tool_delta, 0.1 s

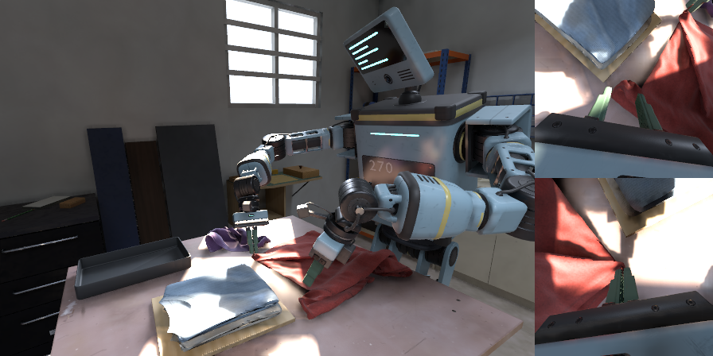R -52 417 806, 10 90 -42, -97 0 -24, 3. L 98 352 559, -35 91 23, 53 -1 85, 43. Base. Camera 1330, 0 22 98, 100 2 0

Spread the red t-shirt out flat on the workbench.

R500500500500500500502 L513533492504493487502 B500500500
